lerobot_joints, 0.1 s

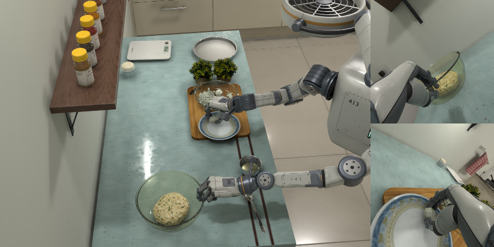R joints -30 29 40 129 -8 -97 66, 216 -532 799, 1 -27 -96, 0 -96 27, 24, tips 15 27 123, 23 65 125, 6 67 125, -10 40 64, -21 39 58. L joints 67 -20 -84 35 12 -10 56, 575 -282 839, 42 -44 -79, -54 58 -61, 1, tips 15 -38 124, 23 -54 125, 6 -53 125, -10 -43 56, -22 -42 50. Torso joints 476. Camera 1255 320 2031, -52 -51 -68, -67 74 -4
{"right_j1.pos": -29.6, "right_j2.pos": 28.9, "right_j3.pos": 40.5, "right_j4.pos": 128.6, "right_j5.pos": -8.1, "right_j6.pos": -96.8, "right_j7.pos": 66.4, "right_grip.pos": 25, "right_thumb_x.pos": 14.9, "right_thumb_y.pos": 26.7, "right_thumb_z.pos": 123.4, "right_index_x.pos": 23.4, "right_index_y.pos": 64.7, "right_index_z.pos": 125.0, "right_middle_x.pos": 6.5, "right_middle_y.pos": 67.0, "right_middle_z.pos": 124.8, "right_ring_x.pos": -9.6, "right_ring_y.pos": 40.3, "right_ring_z.pos": 64.2, "right_little_x.pos": -21.0, "right_little_y.pos": 39.2, "right_little_z.pos": 58.0, "left_j1.pos": 67.3, "left_j2.pos": -19.7, "left_j3.pos": -84.1, "left_j4.pos": 34.7, "left_j5.pos": 12.4, "left_j6.pos": -9.8, "left_j7.pos": 55.7, "left_grip.pos": 1, "left_thumb_x.pos": 14.8, "left_thumb_y.pos": -37.7, "left_thumb_z.pos": 123.7, "left_index_x.pos": 23.3, "left_index_y.pos": -53.6, "left_index_z.pos": 125.0, "left_middle_x.pos": 6.0, "left_middle_y.pos": -53.1, "left_middle_z.pos": 125.0, "left_ring_x.pos": -10.1, "left_ring_y.pos": -43.1, "left_ring_z.pos": 55.7, "left_little_x.pos": -21.9, "left_little_y.pos": -41.8, "left_little_z.pos": 50.5, "t1.pos": 475.8}

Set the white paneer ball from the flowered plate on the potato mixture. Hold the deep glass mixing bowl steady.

{"right_j1.pos": -29.6, "right_j2.pos": 28.9, "right_j3.pos": 40.5, "right_j4.pos": 128.6, "right_j5.pos": -8.1, "right_j6.pos": -96.7, "right_j7.pos": 66.4, "right_grip.pos": 24, "right_thumb_x.pos": 15.0, "right_thumb_y.pos": 26.6, "right_thumb_z.pos": 123.3, "right_index_x.pos": 23.3, "right_index_y.pos": 63.5, "right_index_z.pos": 124.8, "right_middle_x.pos": 6.5, "right_middle_y.pos": 66.5, "right_middle_z.pos": 125.0, "right_ring_x.pos": -9.6, "right_ring_y.pos": 40.4, "right_ring_z.pos": 62.6, "right_little_x.pos": -21.0, "right_little_y.pos": 39.2, "right_little_z.pos": 56.4, "left_j1.pos": 67.3, "left_j2.pos": -19.8, "left_j3.pos": -84.1, "left_j4.pos": 34.6, "left_j5.pos": 12.3, "left_j6.pos": -9.7, "left_j7.pos": 55.7, "left_grip.pos": 0, "left_thumb_x.pos": 15.2, "left_thumb_y.pos": -47.4, "left_thumb_z.pos": 120.7, "left_index_x.pos": 22.3, "left_index_y.pos": -49.0, "left_index_z.pos": 123.3, "left_middle_x.pos": 5.4, "left_middle_y.pos": -49.8, "left_middle_z.pos": 122.6, "left_ring_x.pos": -10.3, "left_ring_y.pos": -43.4, "left_ring_z.pos": 55.5, "left_little_x.pos": -21.5, "left_little_y.pos": -41.8, "left_little_z.pos": 50.5, "t1.pos": 475.8}
